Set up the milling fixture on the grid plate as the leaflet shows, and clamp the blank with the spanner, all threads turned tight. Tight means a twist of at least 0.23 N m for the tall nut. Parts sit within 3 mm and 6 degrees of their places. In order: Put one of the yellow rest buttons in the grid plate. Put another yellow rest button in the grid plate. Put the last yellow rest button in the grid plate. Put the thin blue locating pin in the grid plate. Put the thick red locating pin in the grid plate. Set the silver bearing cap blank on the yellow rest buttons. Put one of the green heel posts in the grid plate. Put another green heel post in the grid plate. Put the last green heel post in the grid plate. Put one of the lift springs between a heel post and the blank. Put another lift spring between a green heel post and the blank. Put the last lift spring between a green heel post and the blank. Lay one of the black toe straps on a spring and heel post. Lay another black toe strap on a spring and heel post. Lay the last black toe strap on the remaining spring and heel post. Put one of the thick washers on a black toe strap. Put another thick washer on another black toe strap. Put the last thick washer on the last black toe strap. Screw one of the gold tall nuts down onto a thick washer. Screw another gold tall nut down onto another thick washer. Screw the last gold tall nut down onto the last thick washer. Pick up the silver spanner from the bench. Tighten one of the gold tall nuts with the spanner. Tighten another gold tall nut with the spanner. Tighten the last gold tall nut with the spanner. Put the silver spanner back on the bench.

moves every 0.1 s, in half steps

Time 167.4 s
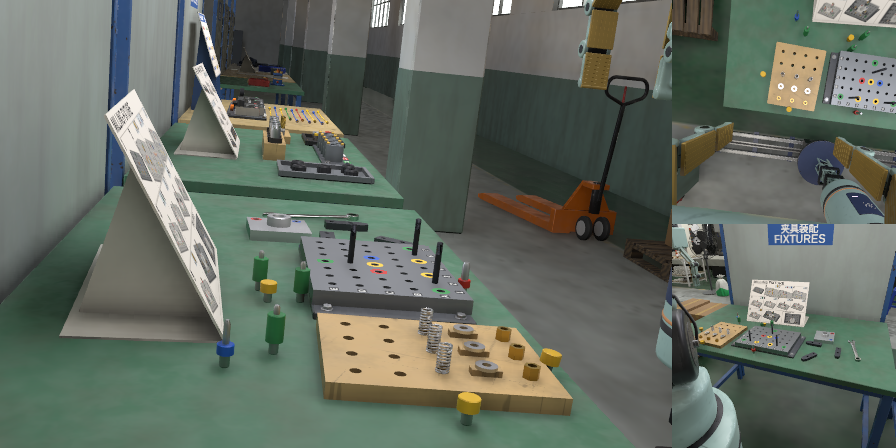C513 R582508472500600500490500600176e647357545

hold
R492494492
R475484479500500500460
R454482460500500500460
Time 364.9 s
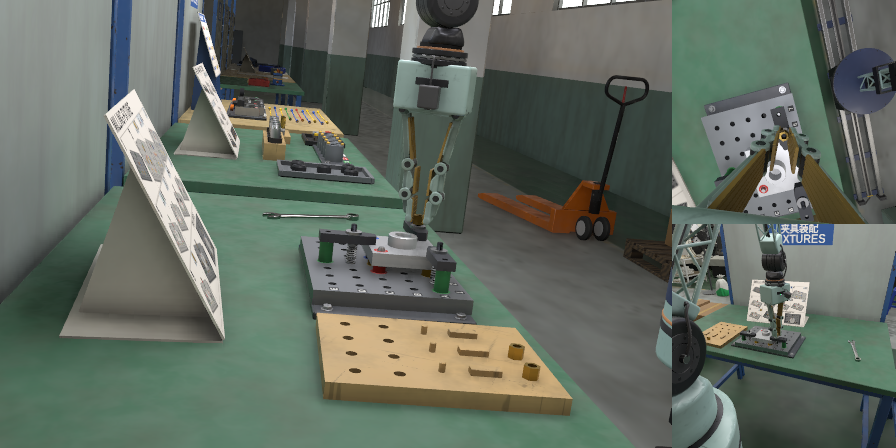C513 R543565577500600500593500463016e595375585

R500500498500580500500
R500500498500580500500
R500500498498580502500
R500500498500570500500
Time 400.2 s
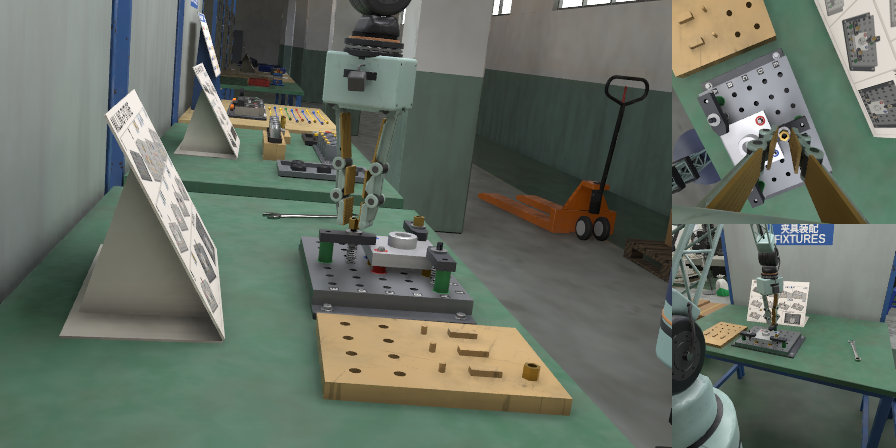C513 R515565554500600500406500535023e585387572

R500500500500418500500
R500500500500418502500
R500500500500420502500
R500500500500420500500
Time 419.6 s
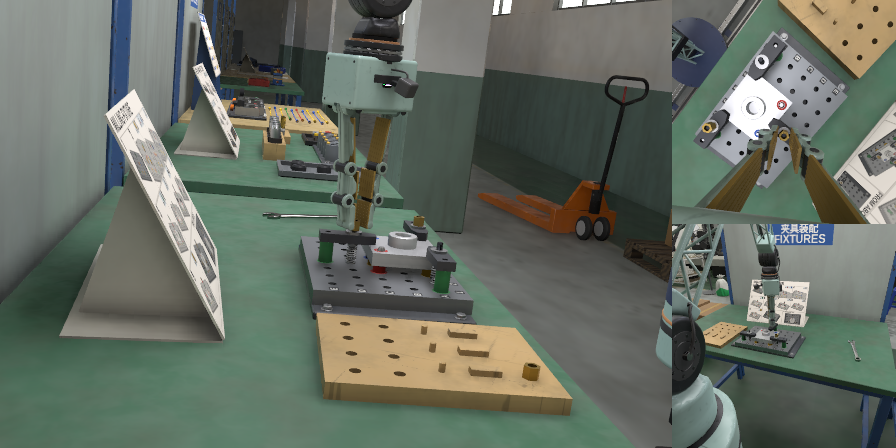C513 R515565554500600500420500439024e584387572

R500500500500444500500
R500500500500468500500
R500500500500488500500
hold
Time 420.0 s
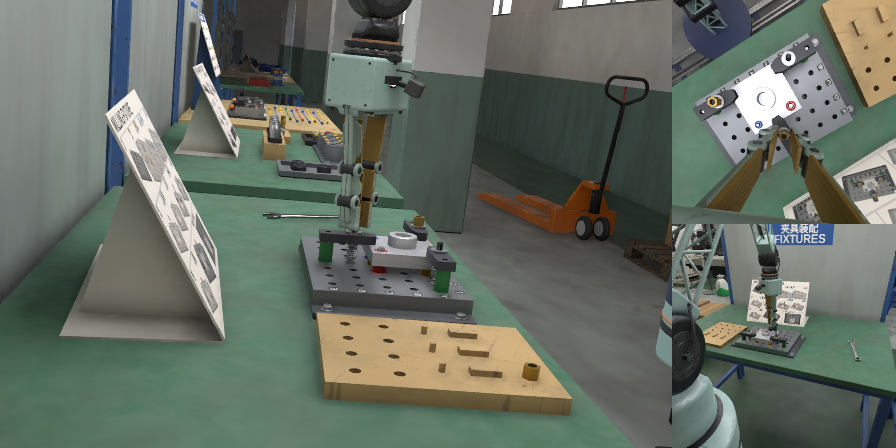C513 R515565554500600500447500415024e584387572

R500500500500502500490
R500500500
hold
hold
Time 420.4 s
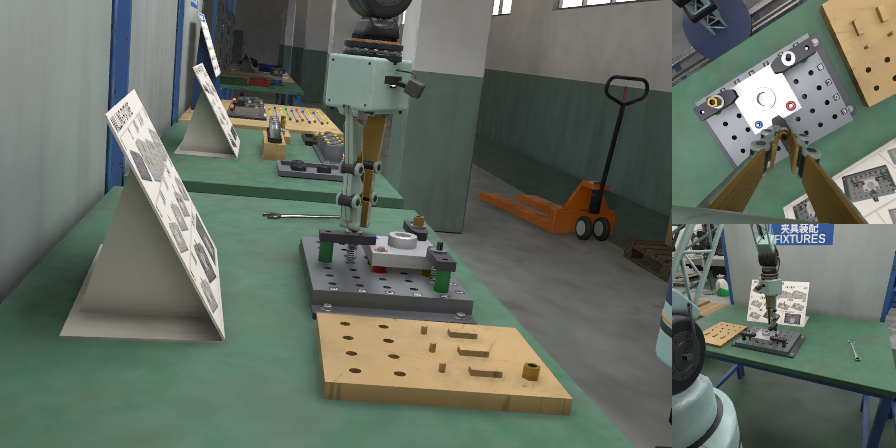C513 R515565554500600500446500416016e584387572

hold
R500500500500500500496
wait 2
R500500500500520500500
R500500500500544500500
R500500500500562500500
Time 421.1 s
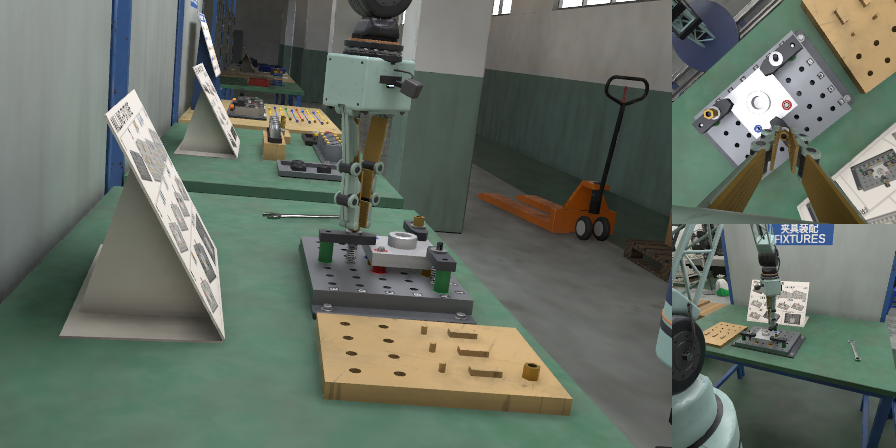C513 R515565554500600500429500430016e584387572

R500500500500574500500
R500500500500580500500
R500500500500582500500
R500500500500580500500
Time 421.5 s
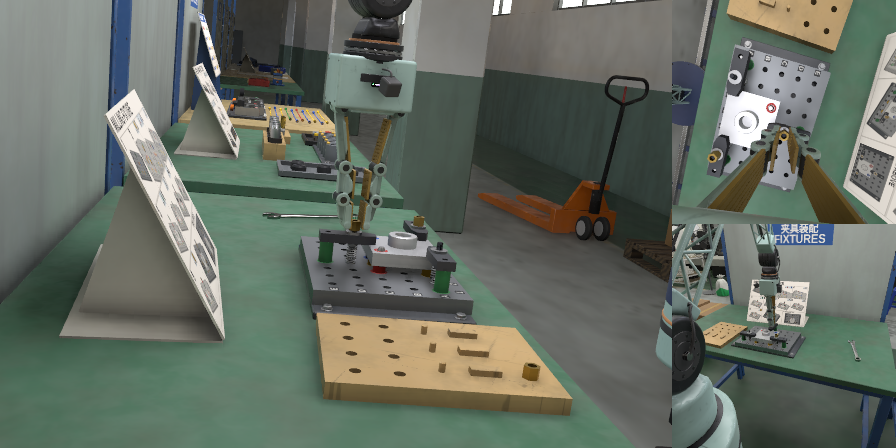C513 R515565554500600500401500484016e584387572

R500500500500580500500
R500500500500580500500
R500500500500582500500
R500500500500582500500
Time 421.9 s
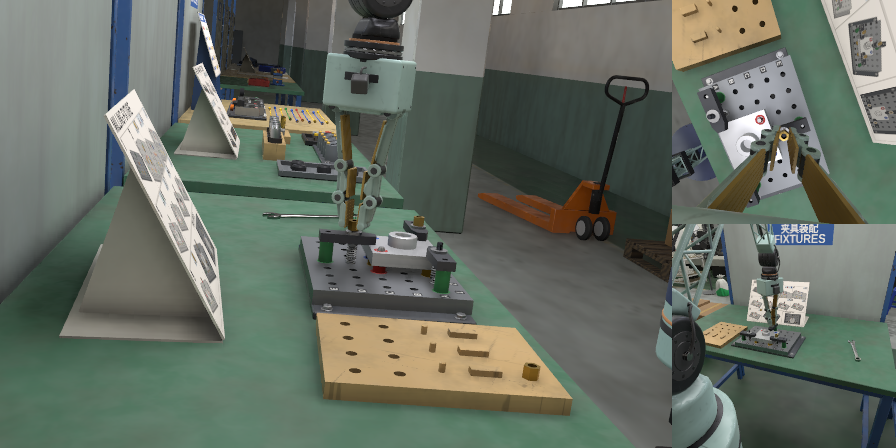C513 R515565554500600500410500545016e584387572

R500500500500580500500
R500500500500580500500
R500500500500580500500
R500500500500580500500
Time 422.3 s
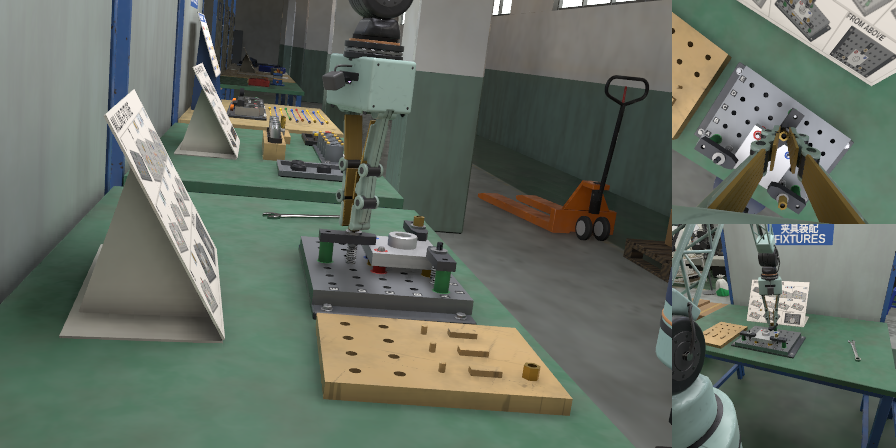C513 R515565554500600500453500588016e585387572

R500500500500582500500
R500500500500582500500
R500500500500580500500
R500500500500580500500
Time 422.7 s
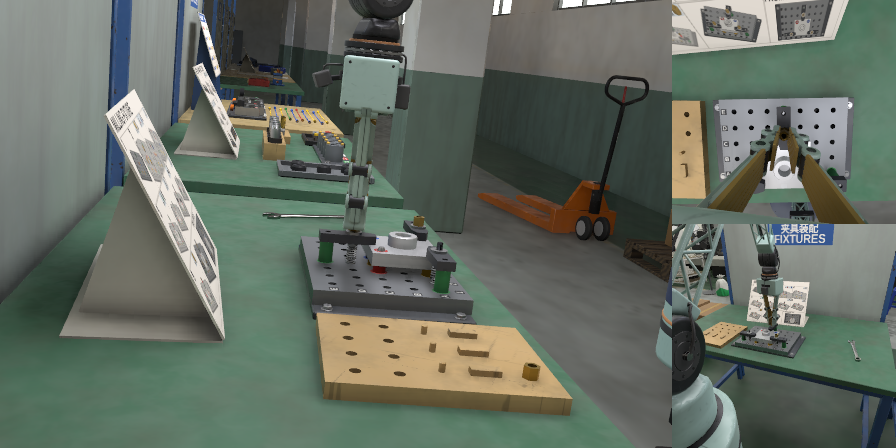C513 R515566554500600500513500599016e585387572

R500500500500582500500
R500500500500582500500
R500500500500580500500
R500500500500580500500
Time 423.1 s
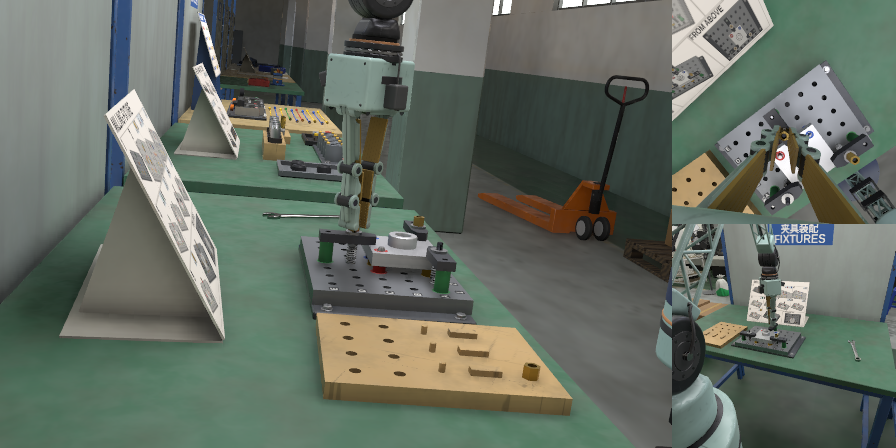C513 R515566554500600500563500578016e584387572

R500500500500580500500
R500500500500580500500
R500500500500582500500
R500500500500582500500
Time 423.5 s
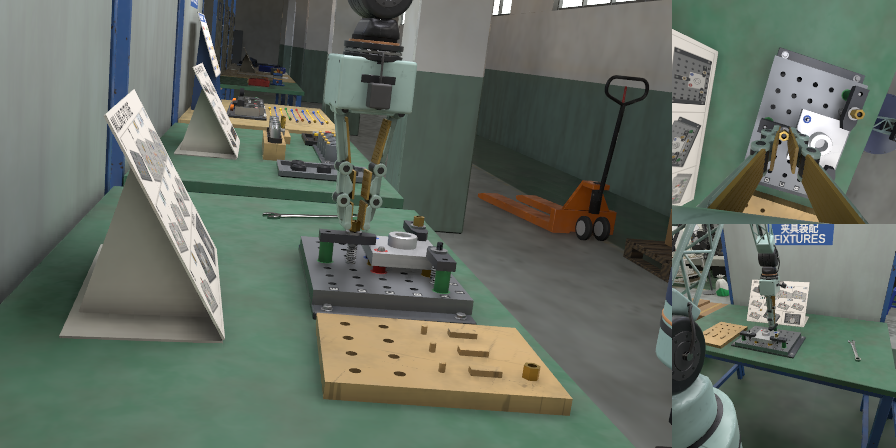C513 R515566554500600500598500519016e584387572

R500500500500580500500
R500500500500580500500
R500500500500582500500
R500500500500582500500
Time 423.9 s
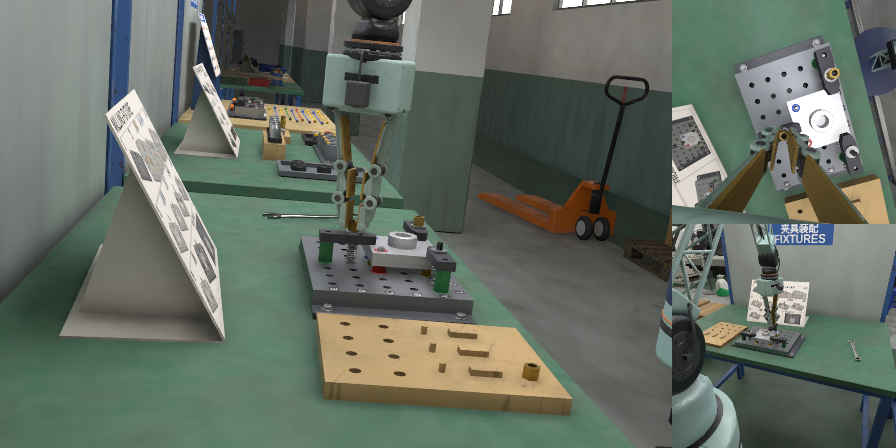C513 R515566554500600500591500458016e584387572

R500500500500580500500
R500500500500580500500
R500500500500570500500
R500500500500554502510
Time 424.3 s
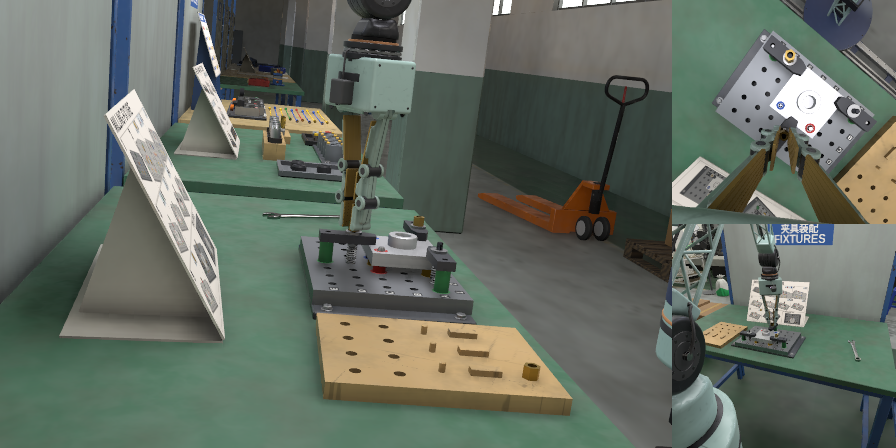C513 R515566554501600500558500419016e584387572

R500500500500532502507
R500500500500512500500
hold
hold
hold
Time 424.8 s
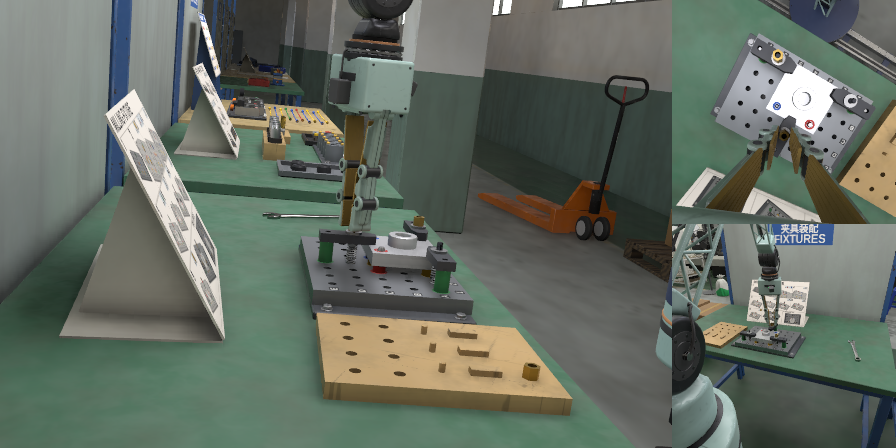C513 R515566554500600500546500411024e584387572

R500500500500478500500
R500500500500456500500
R500500500500438500500
R500500500500424500500
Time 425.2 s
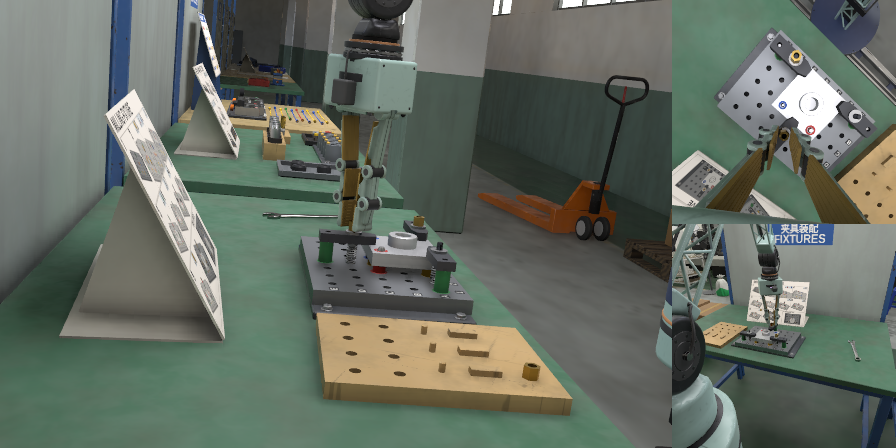C513 R515566554500600500564500423024e584387572

R500500500500420500500
R500500500500420500500
R500500500500418500500
R500500500500418500500
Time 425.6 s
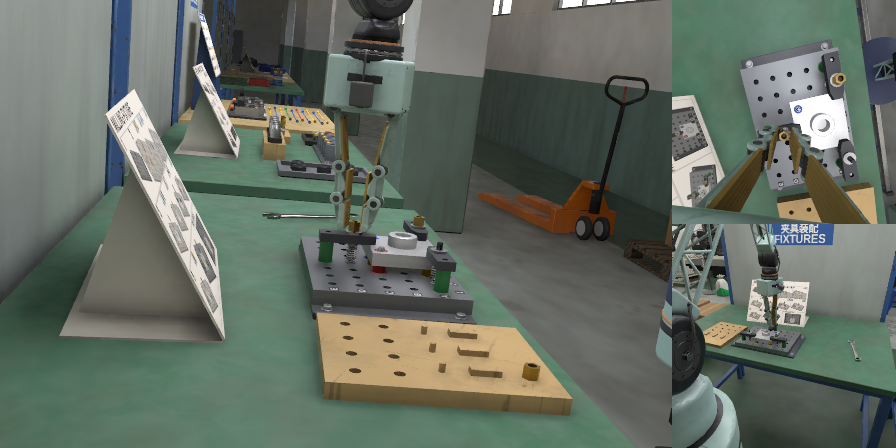C513 R515566554500600500598500482024e584387572

R500500500500420500500
R500500500500420500500
R500500500500420500500
R500500500500418500500
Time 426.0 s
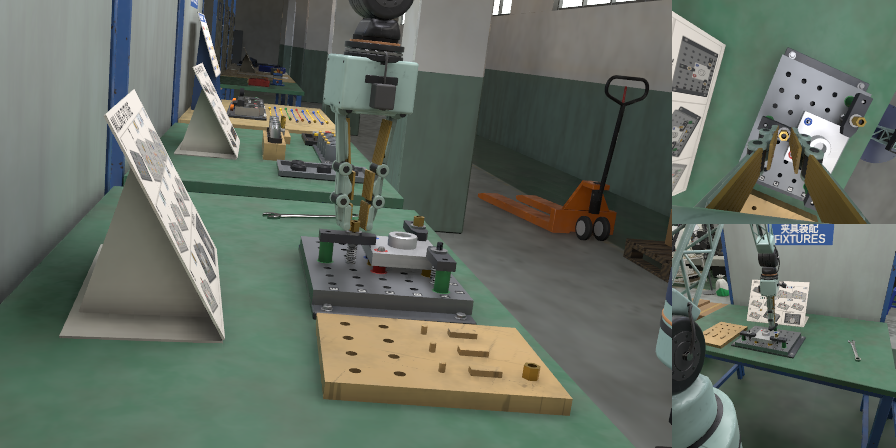C513 R515566554500600500593500536024e584387572

R500500500500418500500
R500498500500420500500
R500500500500420500500
R500500500500420500500
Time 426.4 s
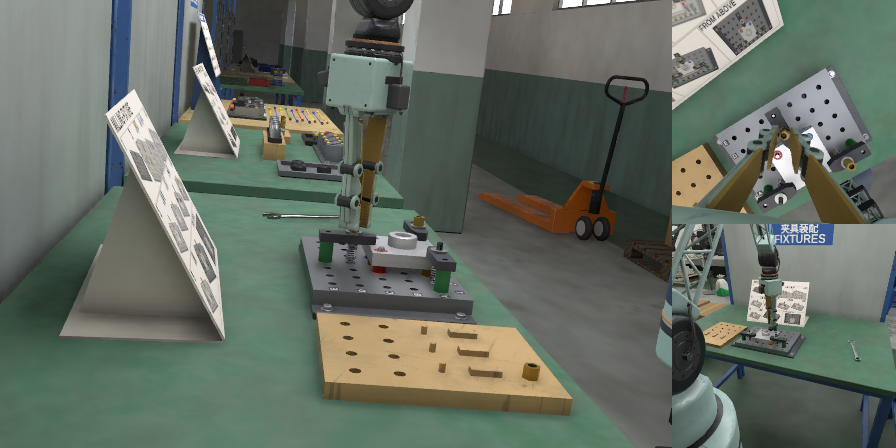C513 R515565554500600500555500584024e585387572

R500500500500420500500
R500500500500420500500
R500500500500418500500
R500500500500418500500
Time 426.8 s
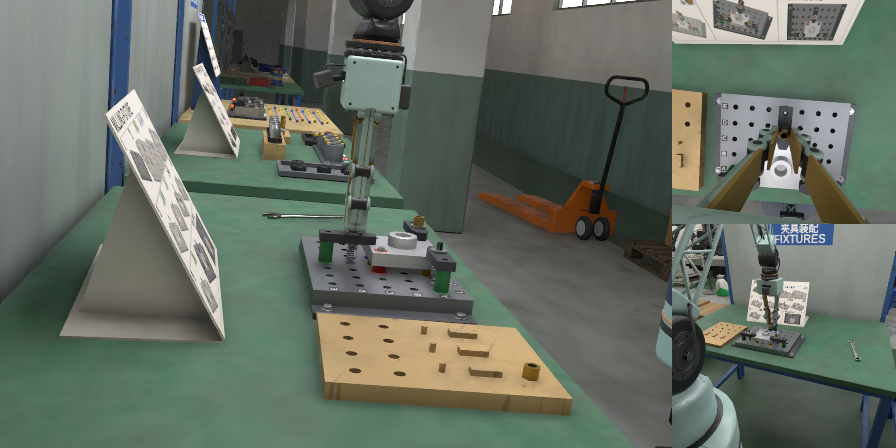C513 R515566554500600500488500599024e584387572

R500500500500420500500
R500500500500420500500
R500500500500420500500
R500500500500418500500
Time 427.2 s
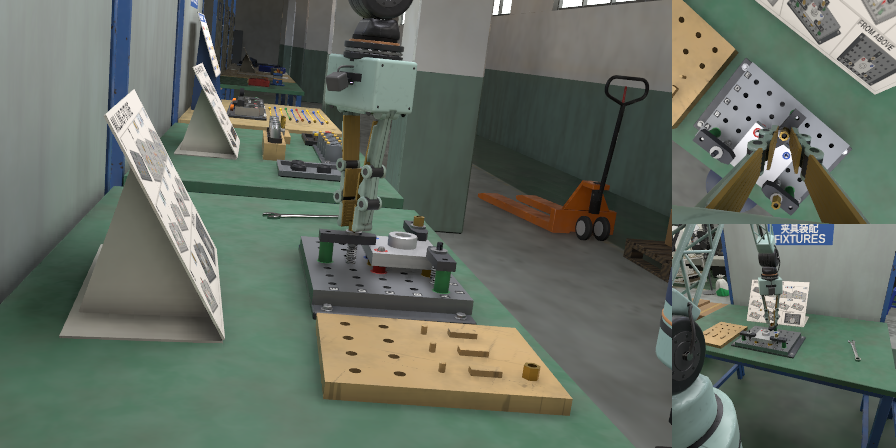C513 R515566554500600500432500574024e584387572

R500500500500418500500
R500500500500420500500
R500500500500420500500
R500500500500420500500
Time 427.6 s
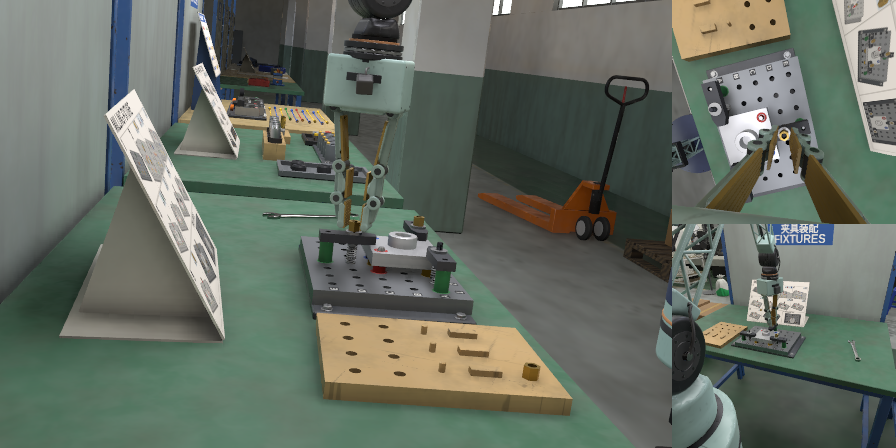C513 R515565554500600500404500528024e584387572

R500500500500420500500
R500500500500418502500
R500500500500418502500
R500500500500420500500
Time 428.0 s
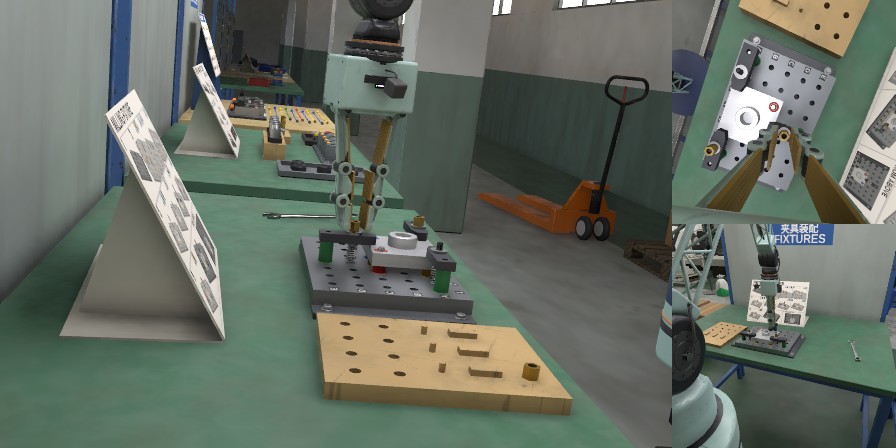C513 R515566554500600500409500459024e585387572

R500500500500420500500
R500500500500430500500
R500500500500444500500
R500500500500468500500
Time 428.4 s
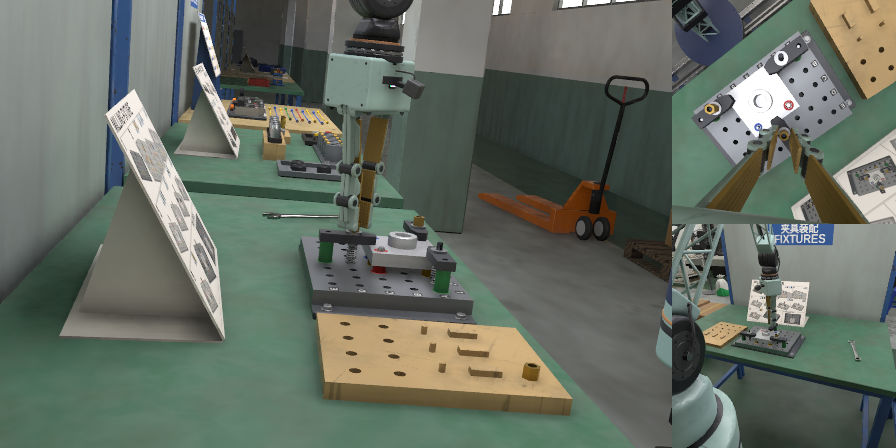C513 R515566554500600500442500418024e584387572

R500500500500490500500
hold
R500500500500500500491
hold
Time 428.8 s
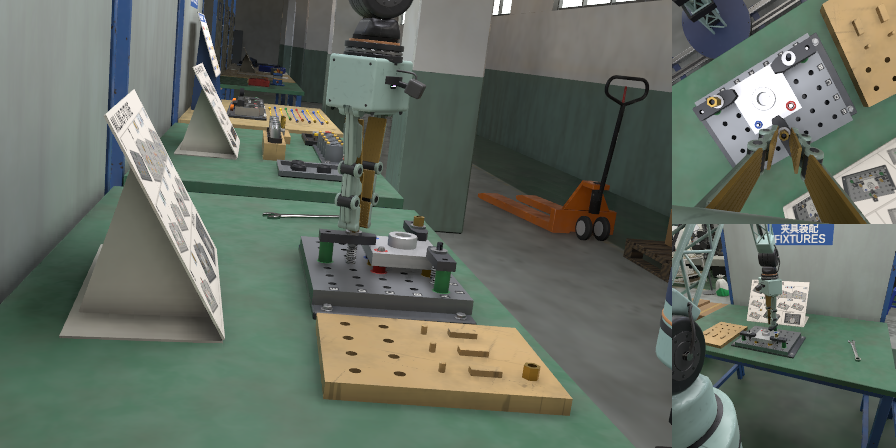C513 R515565554500600500446500416024e585387572

hold
R500500500500502500496
hold
hold
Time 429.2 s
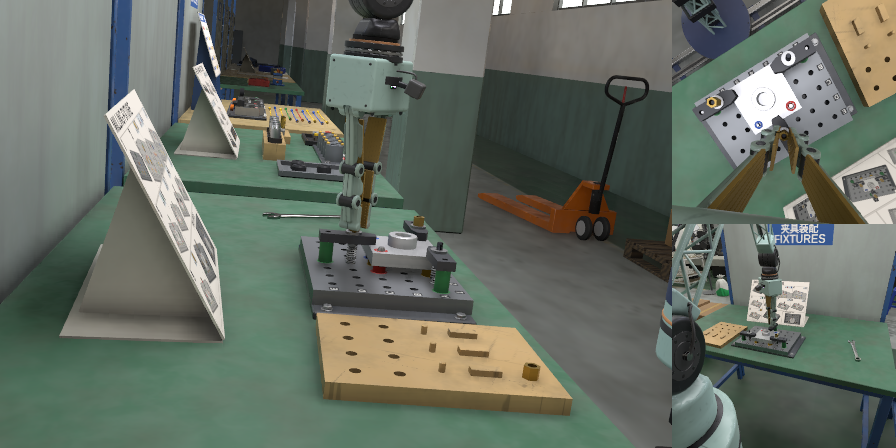C513 R515566554500600500446500416016e584387572

hold
hold
R500500500500520500500
R500500500500542500500
R500500500500562500500
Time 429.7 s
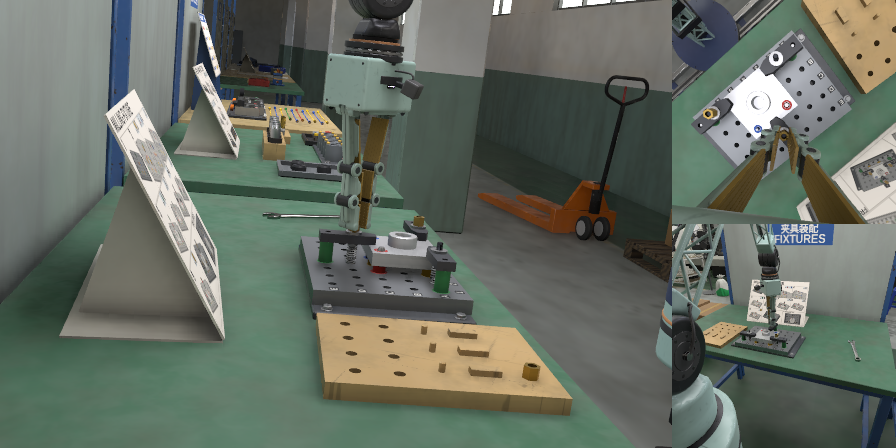C513 R515566554500600500433500425016e584387572

R500500500500574500500
R500500500500580500500
R500500500500580500500
R500500500500580500500
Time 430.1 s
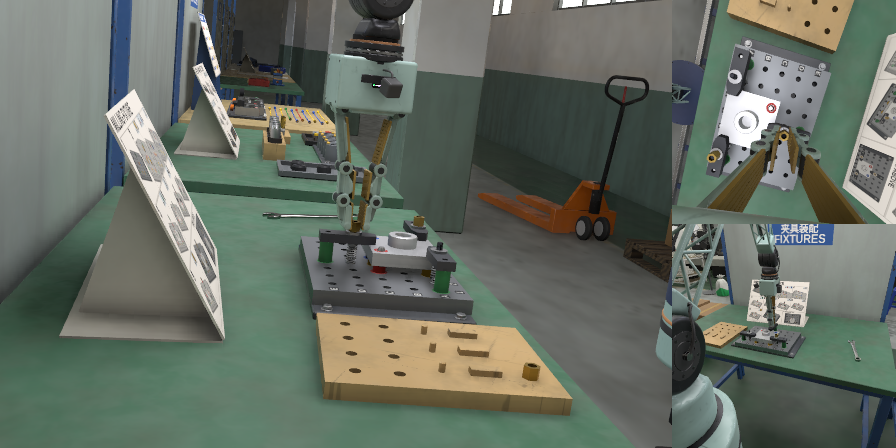C513 R515566554500600500403500476016e584387572

R500500500500580500500
R500500500500580500500
R500500502500580500500
R500500502500582500500
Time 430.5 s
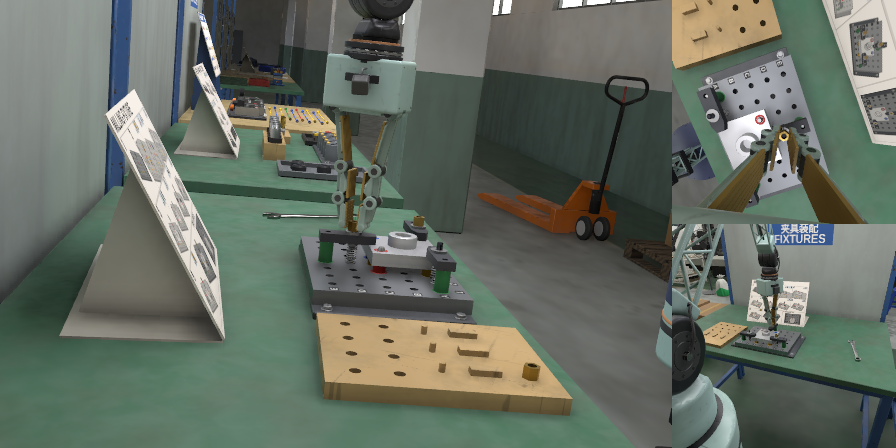C513 R515566554500600500410500544016e584387572

R500500500500580500500
R500500500500580500500
R500500500500580500500
R502500500500580500500
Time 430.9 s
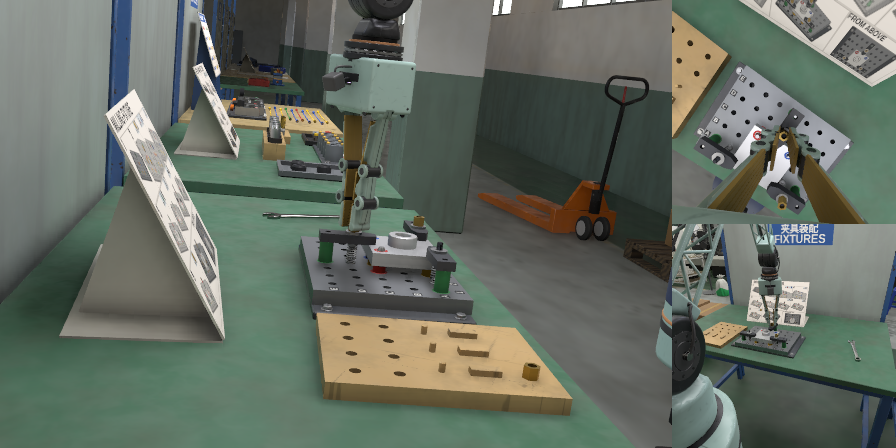C513 R515566554500600500452500588016e584387572

R502500500500580500500
R502500500500580500500
R502500500500580500500
R502500500500582500500
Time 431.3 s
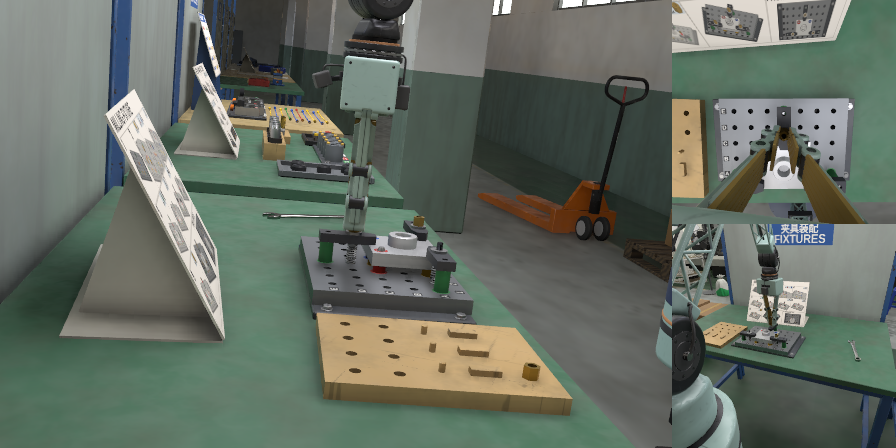C513 R515566554500600500512500599016e584387572

R502500500500582500500
R502500500500580500500
R502500500498580500500
R502500500498580500500
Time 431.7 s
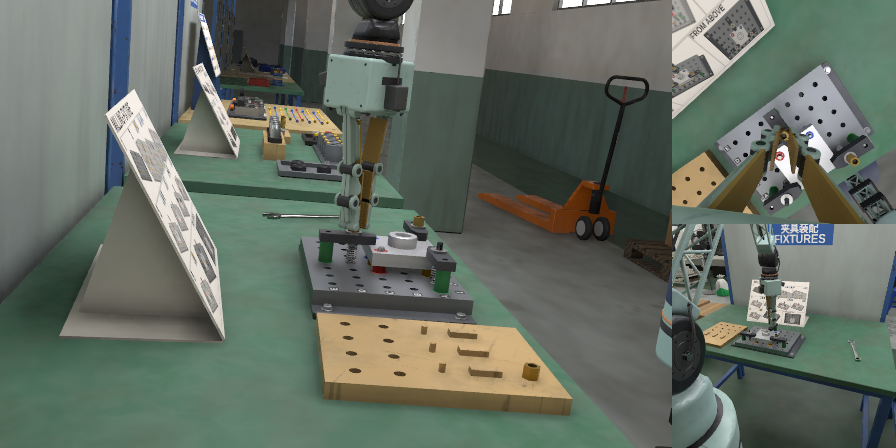C513 R515566555500600500568500574016e584387572

R502500500500580500500
R500500500500580500500
R500500500500580500500
R500500500498580500500
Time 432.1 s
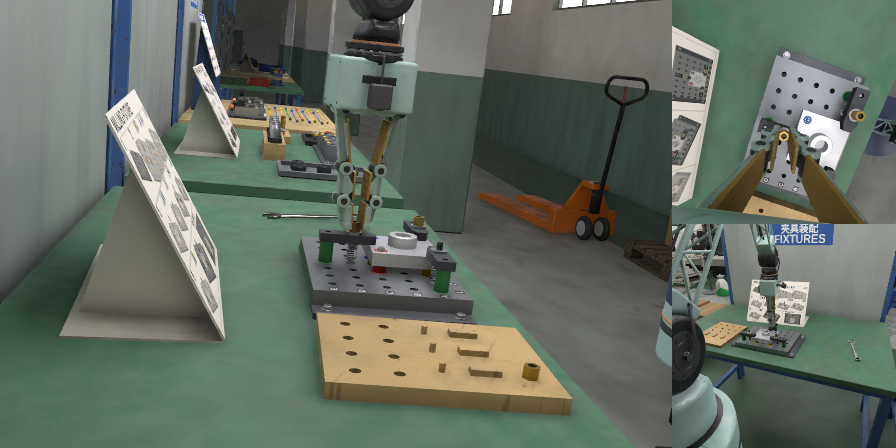C513 R515566555500600500598500521016e584387572

R500500500498580500500
R500500500500580500500
R500500500500580500500
R500500500500580500500
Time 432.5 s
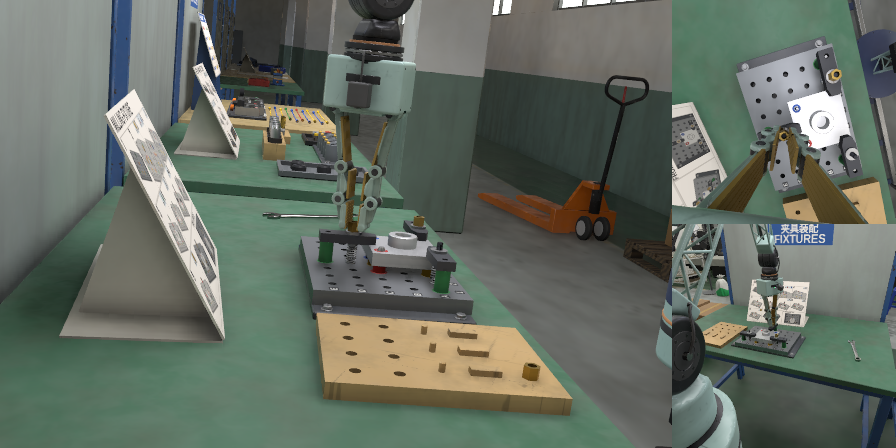C513 R515566555500600500592500460016e584387572

R500500500498582500500
R500500500500580500500
R500500500500570500500
R500500500500556500500
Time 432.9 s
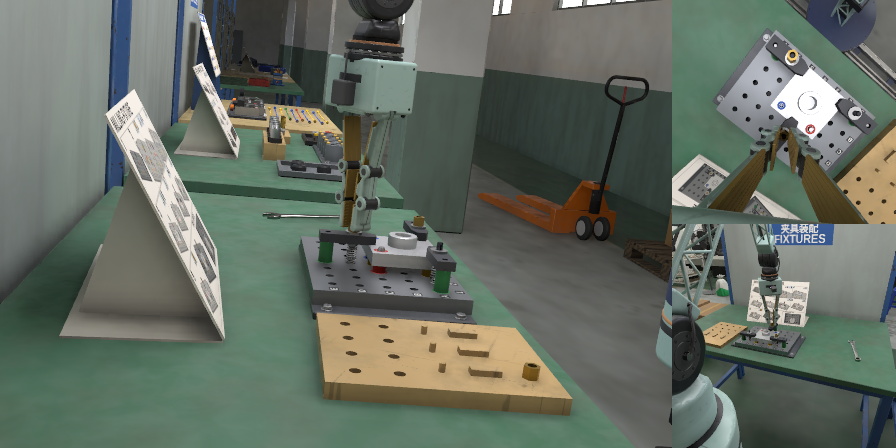C513 R515566554500600500561500420016e584387572

R500500500500534500500
hold
hold
R500500500500500500510
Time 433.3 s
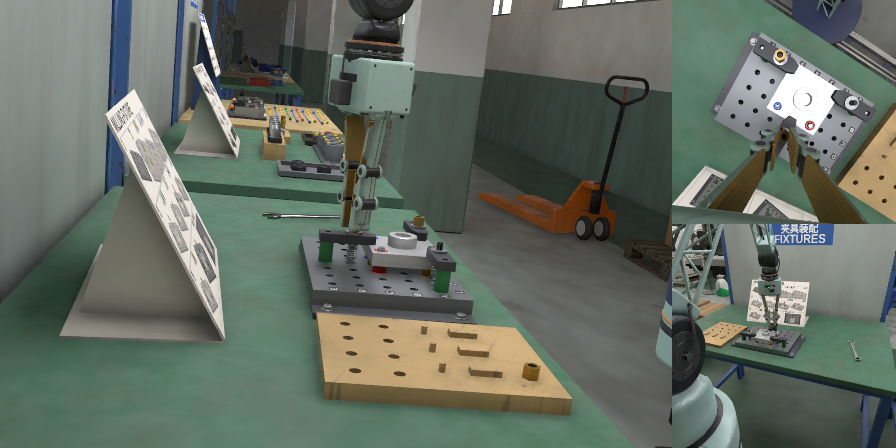C513 R515566554500600500548500412016e584387572

R500500500500500500507
hold
hold
hold
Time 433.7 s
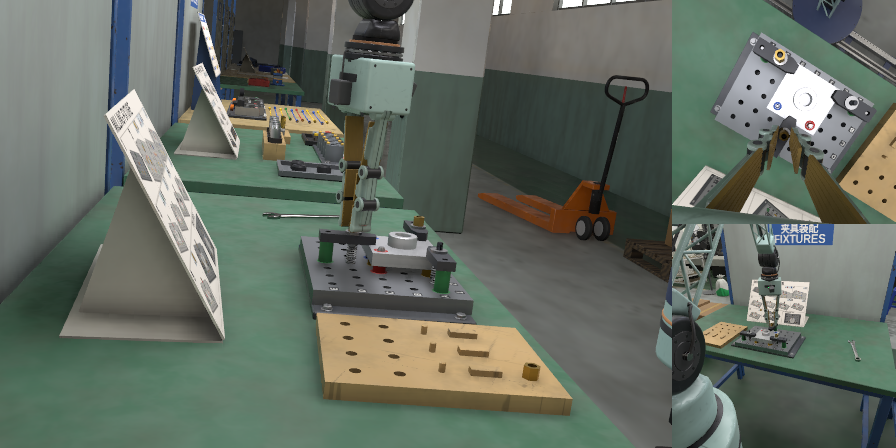C513 R515566555500600500548500412024e584387572

hold
R502480496500496500500
R505462490500492500500
R515464475500480500500
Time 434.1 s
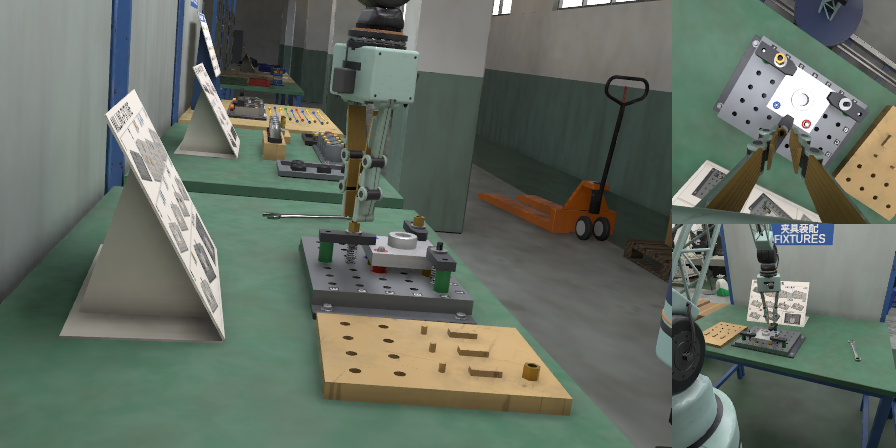C513 R516560553499600500552500415024e587385572

R520484463500470500500
R522494457500464498500
R524492457500462498507
R524496455500462500500
